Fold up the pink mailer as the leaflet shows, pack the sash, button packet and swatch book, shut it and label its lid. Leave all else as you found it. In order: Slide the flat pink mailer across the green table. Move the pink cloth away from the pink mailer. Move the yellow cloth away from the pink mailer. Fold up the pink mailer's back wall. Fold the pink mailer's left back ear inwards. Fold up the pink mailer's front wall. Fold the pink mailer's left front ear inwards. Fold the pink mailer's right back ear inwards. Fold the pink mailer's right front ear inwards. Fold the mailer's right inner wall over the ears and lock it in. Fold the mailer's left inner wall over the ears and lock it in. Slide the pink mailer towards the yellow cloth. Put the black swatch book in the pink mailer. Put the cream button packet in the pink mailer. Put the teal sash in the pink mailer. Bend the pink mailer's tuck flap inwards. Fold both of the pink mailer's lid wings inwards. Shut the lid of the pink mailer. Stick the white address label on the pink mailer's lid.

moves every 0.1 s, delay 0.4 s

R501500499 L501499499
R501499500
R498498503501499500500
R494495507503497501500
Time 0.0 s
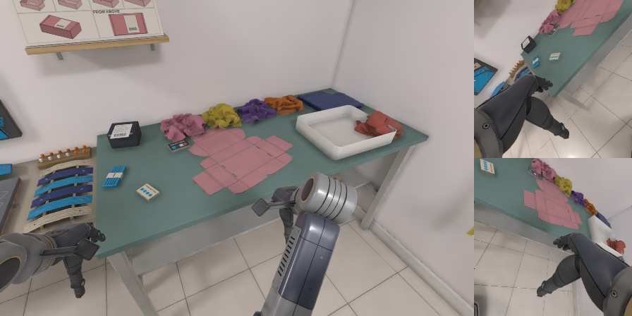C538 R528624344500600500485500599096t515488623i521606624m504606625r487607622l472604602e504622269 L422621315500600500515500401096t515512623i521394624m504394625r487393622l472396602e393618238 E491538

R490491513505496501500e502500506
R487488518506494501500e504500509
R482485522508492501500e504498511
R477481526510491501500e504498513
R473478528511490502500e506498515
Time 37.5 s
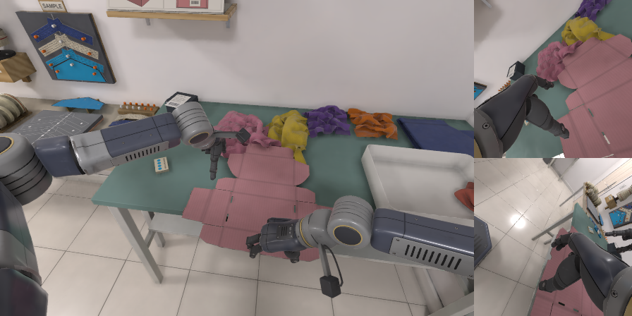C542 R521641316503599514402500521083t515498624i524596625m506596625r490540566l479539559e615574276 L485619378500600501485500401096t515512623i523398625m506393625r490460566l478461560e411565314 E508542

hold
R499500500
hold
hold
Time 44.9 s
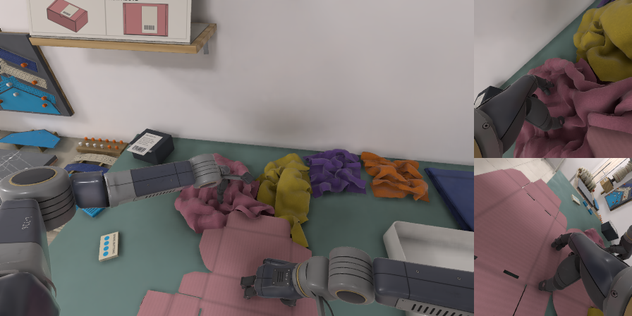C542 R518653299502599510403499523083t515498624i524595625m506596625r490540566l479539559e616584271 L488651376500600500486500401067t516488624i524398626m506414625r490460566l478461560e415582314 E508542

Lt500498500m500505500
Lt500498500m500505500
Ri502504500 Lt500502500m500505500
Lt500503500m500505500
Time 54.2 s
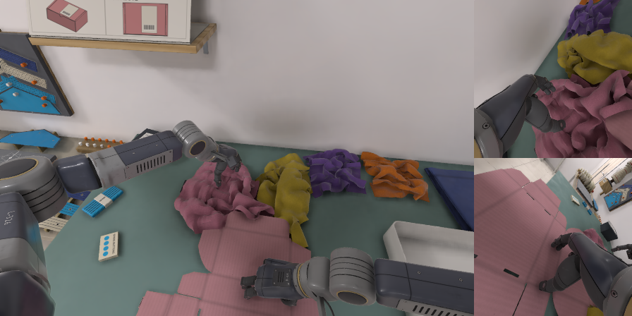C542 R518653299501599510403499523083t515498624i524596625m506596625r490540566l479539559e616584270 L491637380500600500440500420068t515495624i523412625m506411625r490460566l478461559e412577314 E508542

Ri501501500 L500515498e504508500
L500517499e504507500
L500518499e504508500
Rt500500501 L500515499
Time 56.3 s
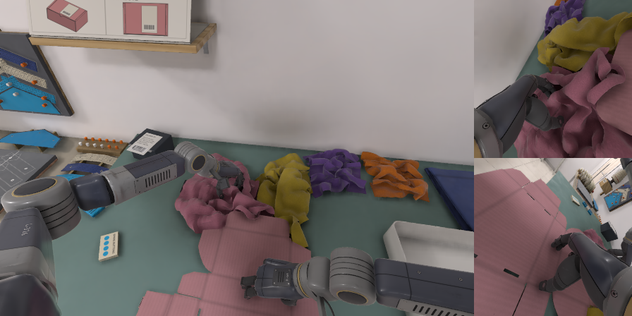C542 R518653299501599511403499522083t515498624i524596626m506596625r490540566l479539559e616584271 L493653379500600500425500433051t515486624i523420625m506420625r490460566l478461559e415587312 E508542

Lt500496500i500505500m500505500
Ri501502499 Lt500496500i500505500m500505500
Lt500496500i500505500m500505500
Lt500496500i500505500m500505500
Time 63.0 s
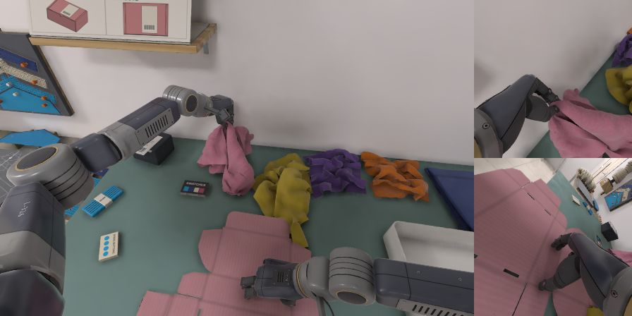C542 R518653299502599510403499522083t515498625i524596626m506596625r490540566l479539559e616584271 L491611417518594528449533421000t514463624i524452625m506450625r490457556l478458551e422574319 E508542

hold
hold
Rt500499500
hold
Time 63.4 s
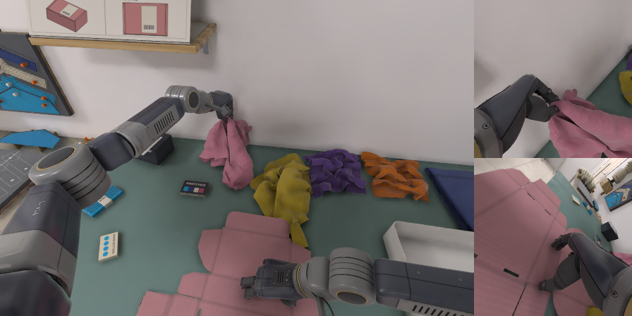C542 R518653298501599510403499522083t515498624i524596625m506596625r490540566l479539559e616584271 L491611424519593532453537420000t514463624i524452625m506450625r490457556l478458551e428576320 E508542

hold
hold
hold
hold
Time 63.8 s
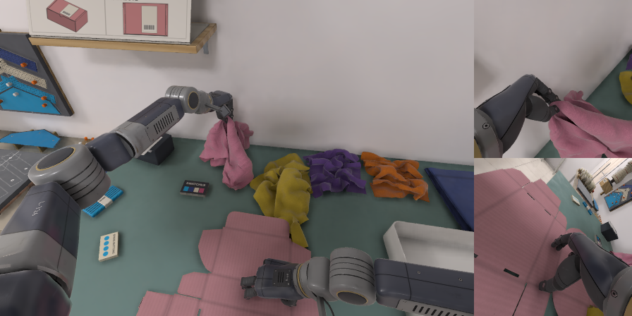C542 R518653298501599510403499522083t515498624i524596625m506596625r490540566l479539559e616584270 L491611424519593532453538420000t514463624i524452625m506450625r490457556l478458551e428576320 E508542

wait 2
L490499507500499500500
L481500513
L480506513500499500500
L484514510500498500500
L490520505
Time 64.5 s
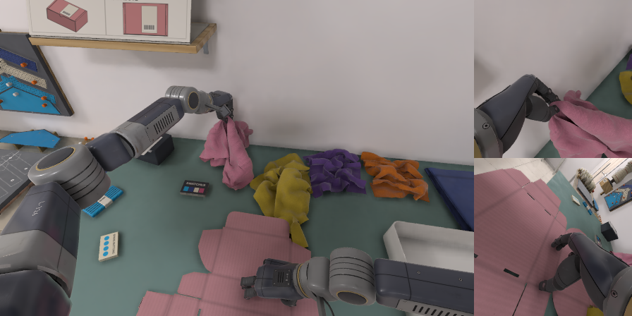C542 R518653299501599510403499522083t515498624i524596625m506596625r490540566l479539559e616584271 L491611425519593532453538420000t514463624i524452625m506450625r490457556l478458551e428576320 E508542

L496524500500499500500
L498526498501498500500e503512498
L499527497e503511498
L500527497500499500500
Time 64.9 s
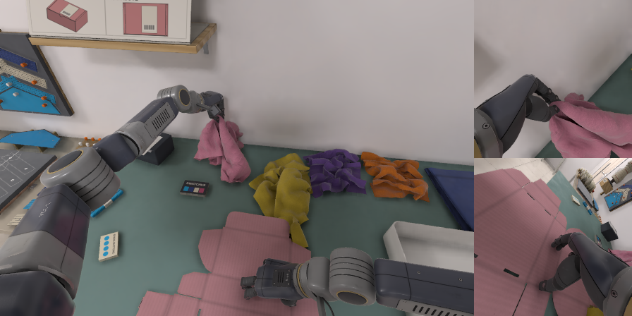C542 R518653298501599510403499522083t515498624i524596625m506596625r490540566l479539559e616584270 L483615430518593533455537419000t514463624i524452625m506450625r490457556l478458551e431578321 E508542

L501527497
Ri502501499 L501527496500499500500
L500526496500498500500
L500526496
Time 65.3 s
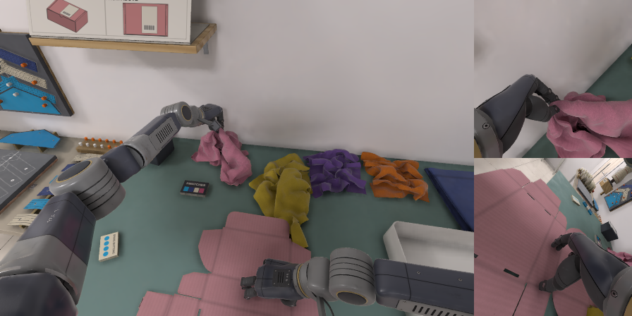C542 R518653298501599510403499522083t515498624i524596625m506596625r490540566l479539559e616584270 L482627430517593533456538418000t514463624i524452625m506450625r490457556l478458551e432583320 E508542

L501524496500499500500t507458476m498521487
Rt500499501i501501501 L501514497t505470485i496511494m499511492r500501502l500501501
L500504498t502496497i500491500m500492498r500502506l501501503
Lt501515500i500475502m500478500r500501506l501503506
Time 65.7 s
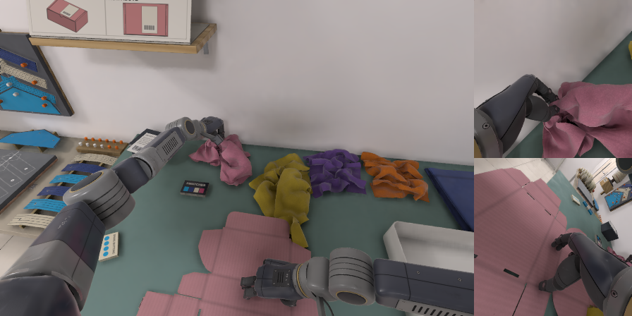C542 R518653299502599510403499523083t515498624i524596625m506596625r490540566l479539559e616584271 L482639429517593533458537417000t514463624i524452625m506450625r490457556l478458551e436589319 E508542

Ri501501500 Lt500519501i499476501m500477501r500502508l501502507
Lt500521502i500480500m500480501
Rt500498499 Lt500509500i498493499m500493500
Lt500502500i499498500m500500499l500500501
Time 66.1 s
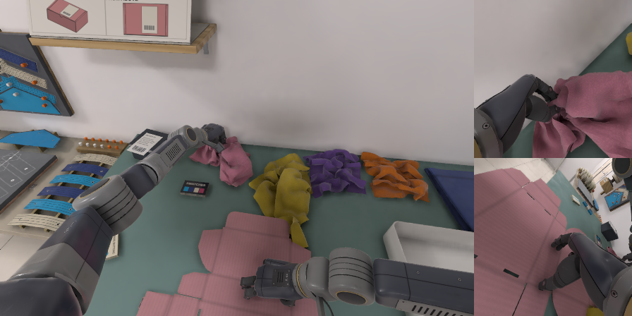C542 R518653299502599510403499523083t515498625i524596626m506596625r490540566l479539559e616584271 L483645429517593533458537417000t515461623i526448625m506446624r490459559l478459553e439593318 E508542

Lt500499500i499501500m500503500
Rt500498499
L500495498t500504500i500496500m500496501
L498478493499501501500t500512500i500488500m500487500
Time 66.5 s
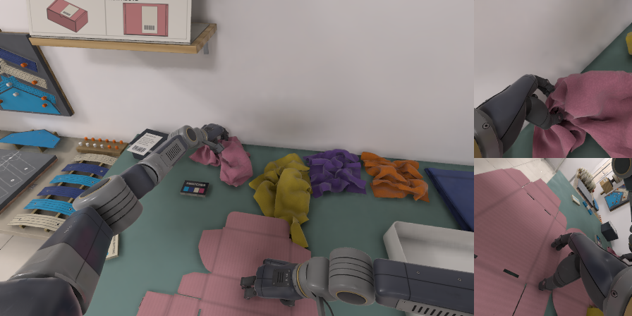C542 R518653299502599510403499523083t515498625i524596625m506596625r490540566l479539559e616584271 L483645429517593533458537417040t515481624i524426625m506424625r490460566l479461559e439593318 E508542

L497462486497503502500t500517500i500483500m500483500e468479502
L501457480495504503500e470472502
Rt500499499 L509462475494505503500e478474501
L521474472494504503500
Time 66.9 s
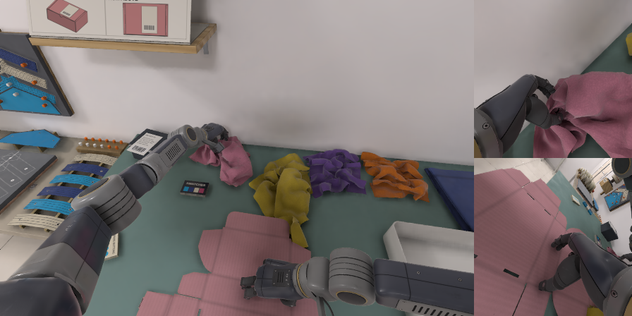C542 R518653298501599510403499522083t515498624i524596625m506596625r490540566l479539559e616584270 L483643428517593533458537417042t515482625i524425626m506425625r490460566l478461559e438593318 E508542

L531486469495504503500
L536493469495504503500
L536495469495504502500e507489505
Rt500500501 L537497469495504502500e509488505
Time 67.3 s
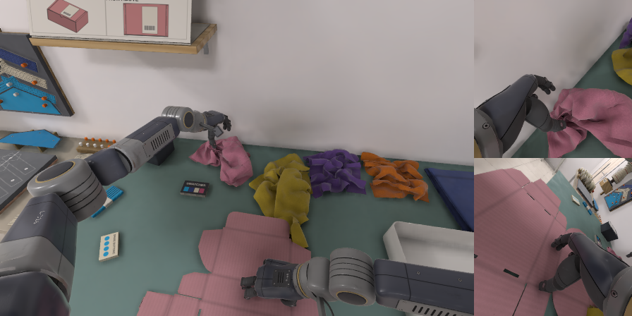C542 R518653299501599510403499522084t515497624i524596625m506596625r490540566l479539559e616584270 L485627419514596526451529418072t515497625i524409626m506410625r490460566l478461559e425582318 E508542

L537497469496504503500
L537497469496504503500
L537498469496504502500
L537501469495504502500
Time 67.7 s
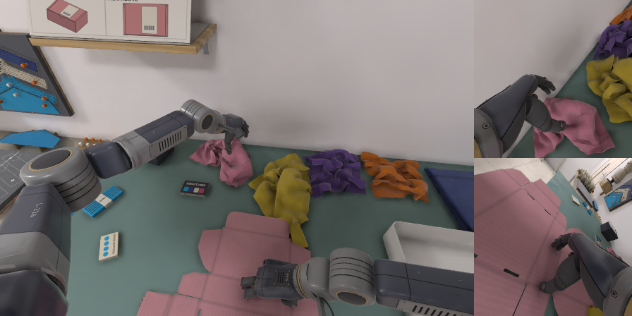C542 R518653299501599510403499522084t515497623i524596625m506596625r490540566l479539559e616584270 L501624405511598518445521419073t515497625i524409626m506410625r490460566l478461559e424576319 E508542

L536505469495504503500e522494505
L535510469496505504500
L533514469496505504500
L532517469495505504500
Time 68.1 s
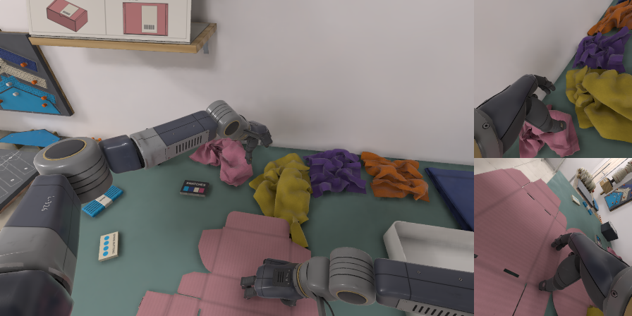C542 R518653299501599510403499523083t515498624i524596625m506596625r490540566l479539559e616584271 L517623392508599511440514421073t515497625i524409626m506410625r490460566l478461559e430573322 E508542

L529518472495505503500
L517511482497503502500
L504503494
Ri501500500
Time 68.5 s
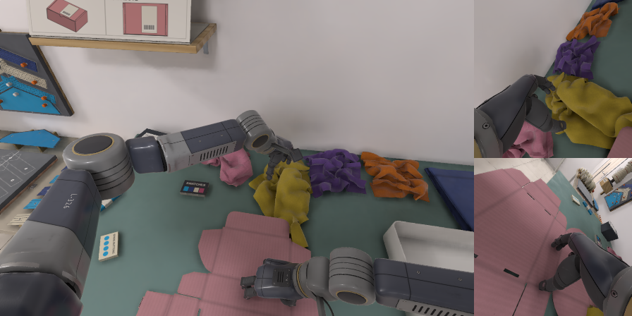C542 R518653299502599510403499523083t515498624i524596625m506596625r490540566l479539559e616584271 L532628378502600504434504425073t515497625i524409626m506410625r490460566l478461559e440572324 E508542

hold
Rt500499500 L498501499500502500500
L494508497500510500500e493505499
L488515494500518499500e486512498
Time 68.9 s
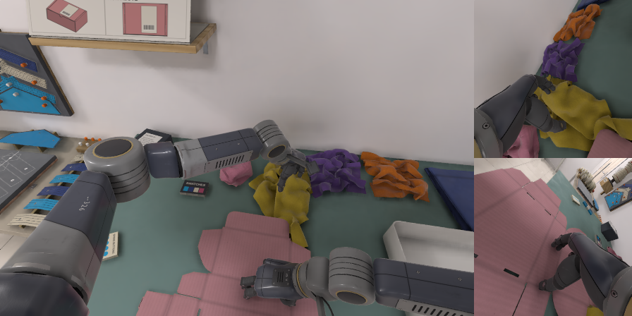C542 R518653299502599510403499522083t515498624i524596625m506596625r490540566l479539559e616584271 L539632372500600500431500427073t515497625i524409626m506410625r490460566l478461559e447574324 E508542

L485519493500522499500
Rt500498500 L486520493500521500500
Ri501500500 L492520496500513500500
L497520498
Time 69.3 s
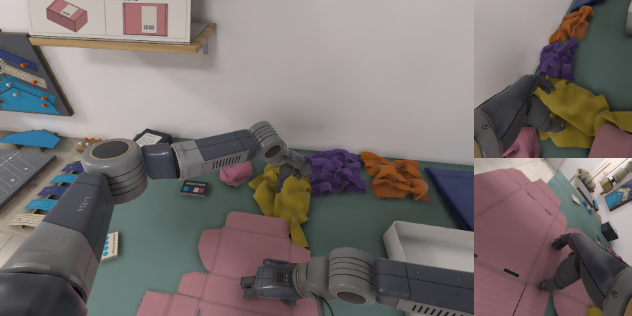C542 R518653299502599510403499523083t515498625i524596625m506596625r490540566l479539559e616584271 L537635371499600500424500435073t515497625i524409626m506410625r490460566l478461559e446575324 E508542

L499519499
L499518499
Rt500498499 L500514499e504505499
L500509499
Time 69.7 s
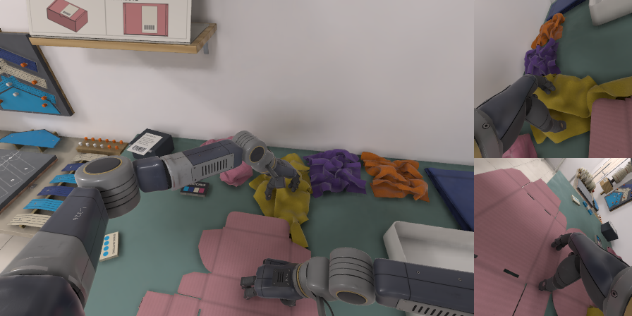C542 R518653299502599510403499523083t515498625i524596625m506596625r490540566l479539559e616584271 L533644369500600500411500455073t515497625i524409626m506410625r490460566l478461559e441583322 E508542

L499506500
L499506499t500496500i500503500m500504500
L500504499t500495500i500504500m500505500
Ri501500501 Li500504500m500505500
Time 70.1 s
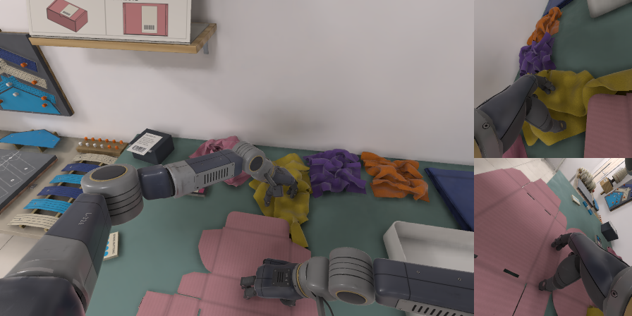C542 R518653299502599510403499522083t515498625i524596625m506596625r490540566l479539559e616584271 L533651369500600500411500455073t515497625i524409626m506410625r490460566l478461559e442587321 E508542

Lt500496500i500505500m500505500
Lt500496500i500505500m500505500
Ri501500500 Lt500496500i500505500m500505500
Rt501499500 Lt500496500i500505500m500505500
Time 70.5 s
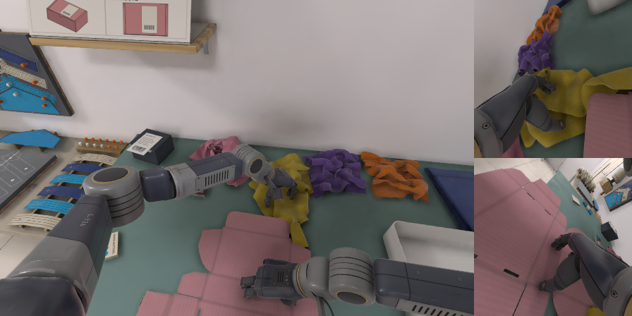C542 R518653299501599510403499522083t515498624i524596625m506596625r490540566l479539559e616584271 L533653369501600500411501455067t515494625i524411625m506413625r490460566l478461559e442588320 E508542

Lt500496500i500505500m500505500
Lt500496500i500505500m500505500
Lt500496500i500505500m500505500
Lt500496500i500505500m500505500
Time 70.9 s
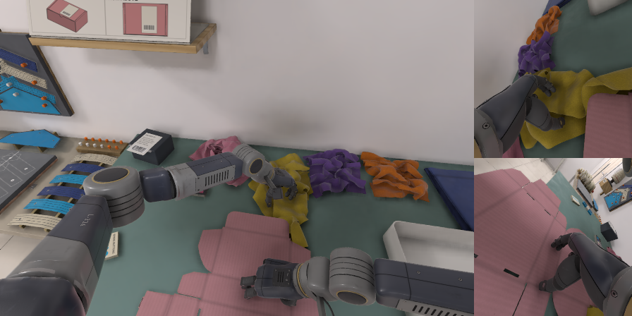C542 R518653299501599510403499522083t515497624i524596626m506596625r490540566l479539559e616584271 L533653369501600500411501455058t515490625i524415625m506418625r490460566l478461559e442588320 E508542

Lt500496500i500505500m500505500
Ri501500499 Lt500496500i500505500m500505500
Lt500496500i500505500m500505500
Lt500496500i500505500m500505500
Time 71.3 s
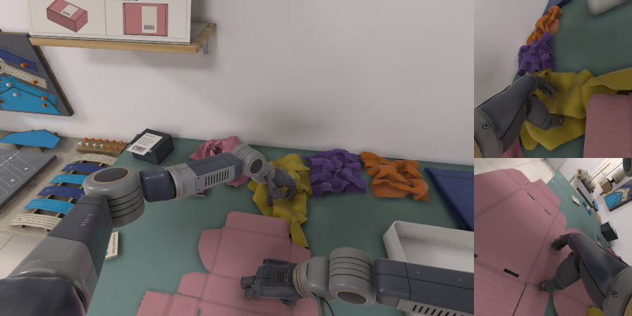C542 R518653299501599510403499522083t515498624i524596626m506596625r490540566l479539559e616584271 L533653369501600500411501455049t515485625i524419625m506423625r490460566l478461559e442588320 E508542

Ri501499500 Lt500496500i500505500m500505500
Lt500496500i500505500m500505500
Ri501499501 Lt499496500i500505500m500505500
Lt499495500i500504500m500505500
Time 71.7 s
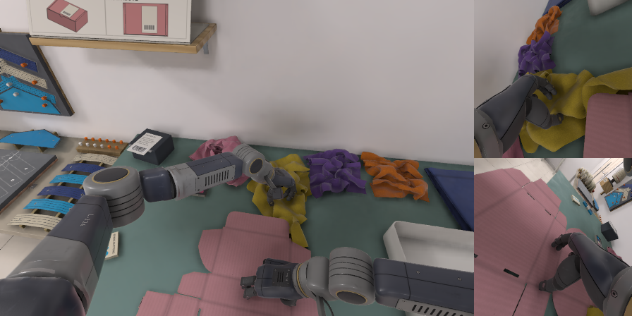C542 R518653299502599510403499522084t515497624i524596625m506596625r490540566l479539559e616584271 L533653369501600500411501455040t515481625i524424625m506428625r490460566l478461559e442588320 E508542

Lt500495500i500505500m500505500
Lt500495500m500505500
Lt500495500i500504500m500505500
Lt500495500i500504500m500505500
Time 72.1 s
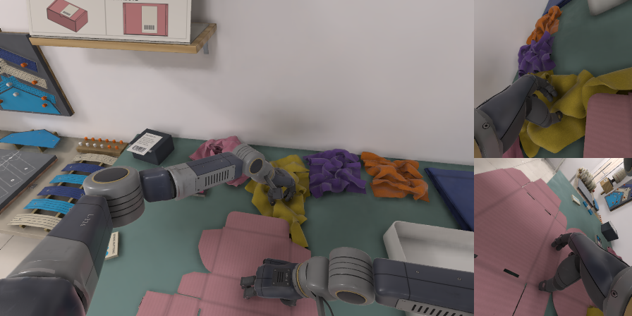C542 R518653299502599510403499522084t515497624i524596625m506596625r490540566l479539559e616584271 L533653369501600500411501455030t515476625i524429625m506433625r490460566l478461559e442588320 E508542

Lt500495500i500504500m500506500
Lt500495500i500504501m500506500
Lt500494499i500504500m500506499
Lt500494499i500505500m500506499
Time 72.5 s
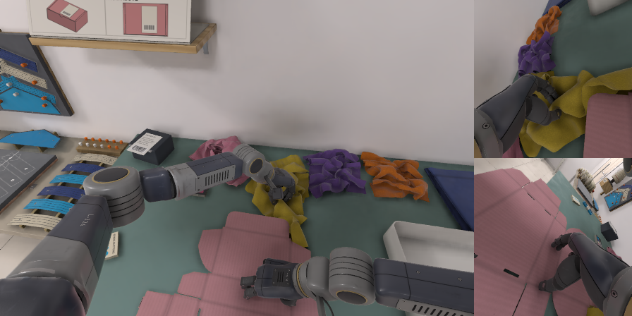C542 R518653299501599510403499522083t515497624i524596625m506596625r490540566l479539559e616584271 L533652369501600500411501455020t515471625i524433625m506439626r490460566l478461559e442588320 E508542

Lt500494499i500507499m500506499
Li500506500m500505500
Rt500500501 Lt500499500i500506500m500506500
Li500506500m499501500
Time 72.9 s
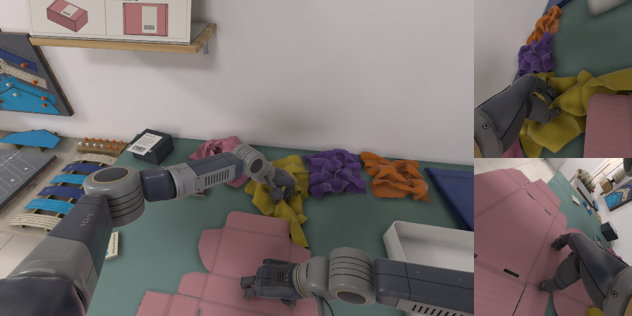C542 R518653299501599510403499522083t515497624i524596625m506596625r490540566l479539559e616584271 L533652369501600500411501455010t515466625i524437626m507445626r490460566l478461559e442588321 E508542

Li500507499m499501499
Li500507499
L498502499i499507499
Li499506499
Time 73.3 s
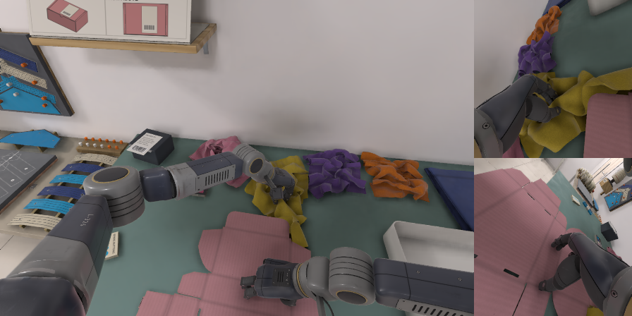C542 R518653299502599510403499522083t515498625i524596625m506596625r490540566l479539559e616584271 L533652369501600500411501455006t516467625i524443626m507448626r490460566l478461559e442588321 E508542

Rt501499499 Lt500488497i498505498m500505498
Lt503471488i496513494m499513493r500499498l501499498
Lt505457478i494519490m498519488r500500497
Ri501499500 Lt506454474i493521488m497521486l501499497
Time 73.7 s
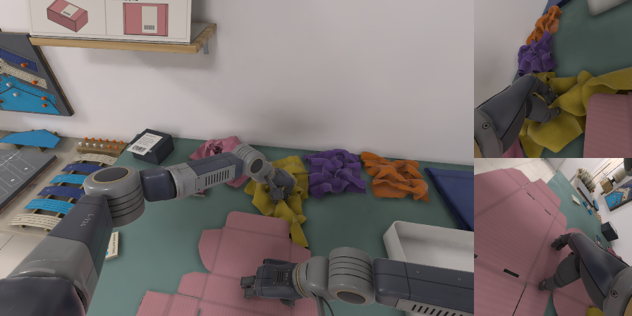C542 R518653299502599510403499523083t515498625i524596625m506596625r490540566l479539559e616584271 L533652369500600500411500455004t515467625i525448626m506448626r490460566l478461559e443588321 E508542

Lr500500497
Li493522488r500500497l501500498
Ll500500498
Ri501499501 Lm497522486r500500497l500500498
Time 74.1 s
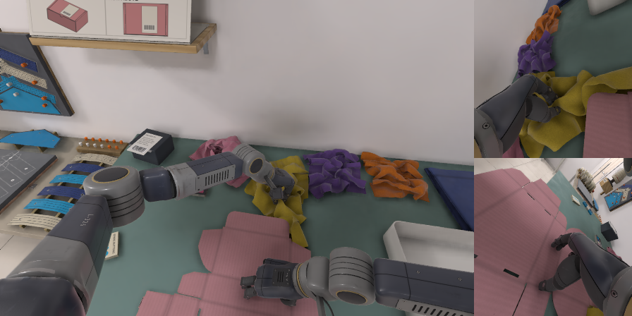C542 R518653299501599510403499522083t515497624i524596625m506596625r490540566l479539559e616584271 L533653369500600500411500455001t515465625i524449626m507449625r490460563l479460557e442588321 E508542

Ll500500498
Lr500499497l500499498
Ll500499498
Lr500499498l500499498
Ri501499500 Lr500499498
Ll500499499
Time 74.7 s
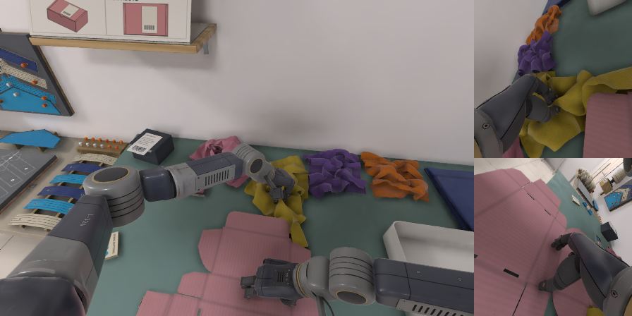C542 R518653299501599511403499522083t515497624i524596626m506596625r490540566l479539559e616584271 L533652369500600500411500455000t515464625i524449626m507449626r490460559l479460553e442588321 E508542

L499500499r500499499
L499491500501499499500r500498499
L499481500502497498500
L499476501502496497500
L499475502501495497500e494487503
L499475505501495497500
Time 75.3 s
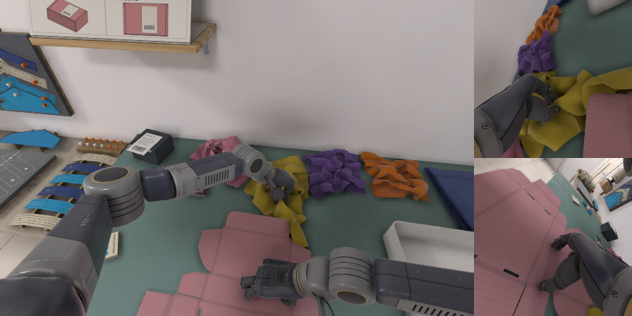C542 R518653299501599510403499522083t515497624i524596626m506596625r490540566l479539559e616584271 L533652369500600500411500455000t515464625i524449626m507449626r490458556l478458551e442588320 E508542

L499477507502496497500
Rt500501500 L498479510502496497500
L498479512502496497500
Ri500499500 L498480513502496497500
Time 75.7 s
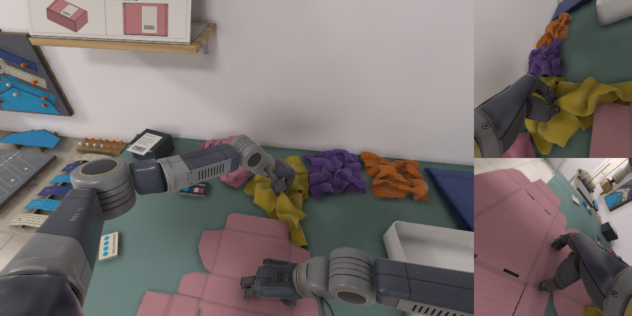C542 R518653299501599510403499522083t515497624i524596626m506596625r490540566l479539559e616584271 L533642370504600503414505449000t515464625i524449626m507449626r490457556l478458551e439584321 E508542

L498482514502496497500
L498482515502496497500e501490502
L499481515502496498500e504488503
Ri501498500 L499482514502495498500
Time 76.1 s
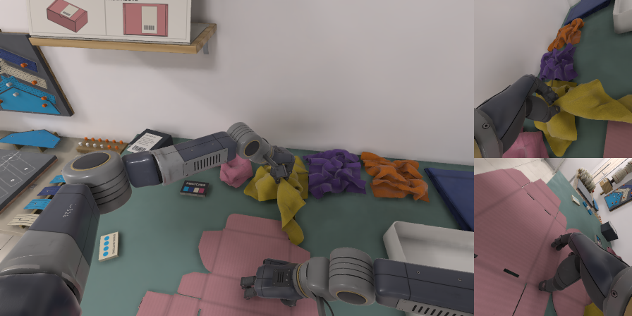C542 R518653299501599510403499522083t515498624i524596626m506596625r490540566l479539559e616584271 L532633375508599506417510444000t515464625i524449626m507449626r490457556l478458551e437580322 E508542

L498483513502496497500
L498489508501498498500
hold
hold
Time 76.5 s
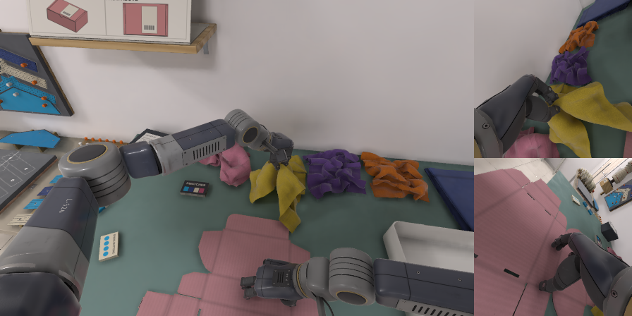C542 R518653299501599510403499522083t515498624i523596625m506596625r490540566l479539559e616584271 L532625382511599510422515440000t515464625i524449626m507448626r490457556l478458551e437576323 E508542

hold
Ri501498501
hold
Rt500500501
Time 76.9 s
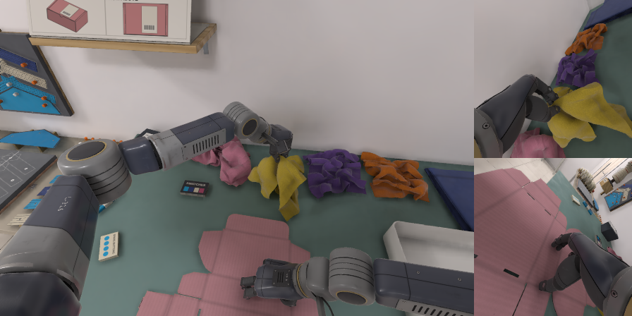C542 R518653299502599510403499522083t515498624i524596625m506596625r490540566l479539559e616584271 L532621385513598511424517438000t515464625i524449626m507448626r490457556l478458551e438575323 E508542

hold
hold
Ri501498501
hold
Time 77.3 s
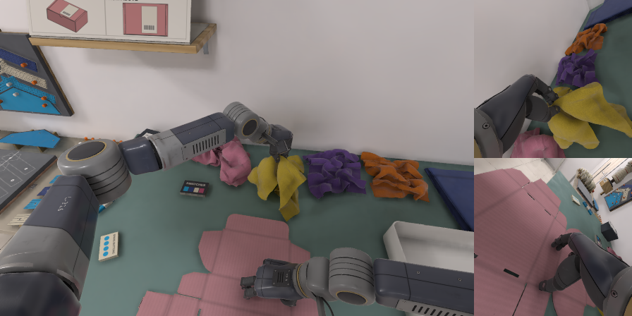C542 R518653299501599510403499522083t515498624i524596625m506596625r490540566l479539559e616584271 L532621385513598511424517438000t515464625i524449626m507448626r490457556l478458551e438575323 E508542

hold
hold
Rt501500499
hold
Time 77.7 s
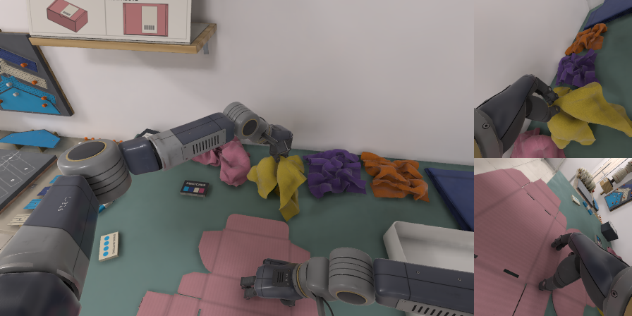C542 R518653299501599510403499522083t515498625i524596626m506596625r490540566l479539559e616584271 L532621385513598511424517438000t515464625i524449626m507449626r490457556l478458551e438575323 E508542

Ri501499500
hold
L499499500
Rt501500500i501498500
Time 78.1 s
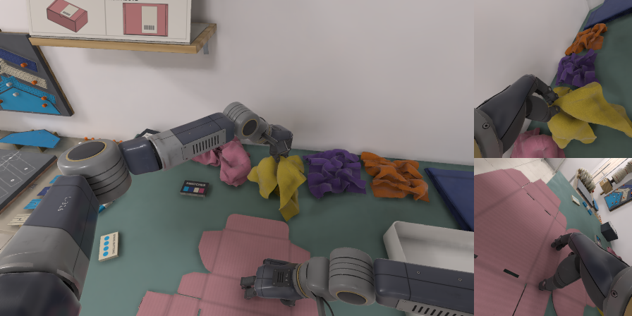C542 R518653299501599510403499522083t515498625i524596626m506596625r490540566l479539559e616584271 L532621385513598511424517438000t515464625i524449626m507449626r490457556l478458551e438575323 E508542

hold
hold
Ri501498500
hold
hold
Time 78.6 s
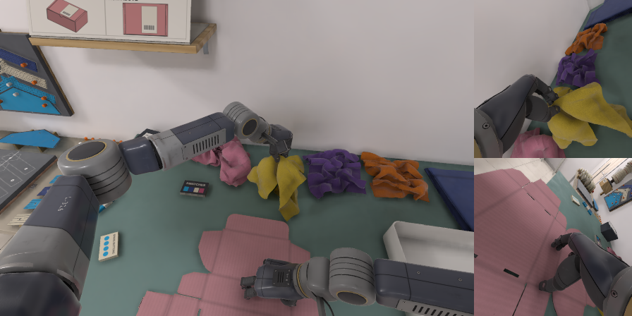C542 R518653299501599510403499522083t515498624i524596626m506596625r490540566l479539559e616584270 L532621385513598511424517438000t515464625i524449626m507449626r490457556l478458551e438575323 E508542

hold
Ri500498500
hold
hold
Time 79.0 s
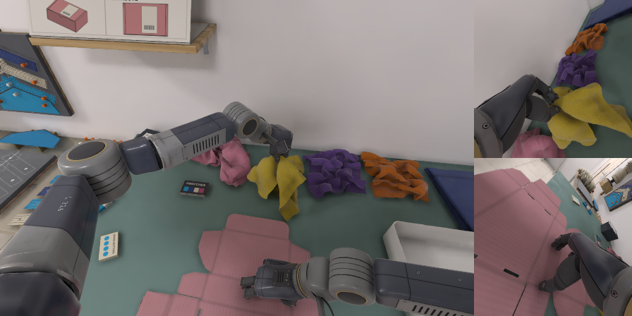C542 R518653299501599510403499522083t515498624i524596625m506596625r490540566l479539559e616584271 L532621385513598511424517438000t515464625i524449626m507449626r490457556l478458551e438575323 E508542

Rt501500501
Ri501498501
hold
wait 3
Ri500498501
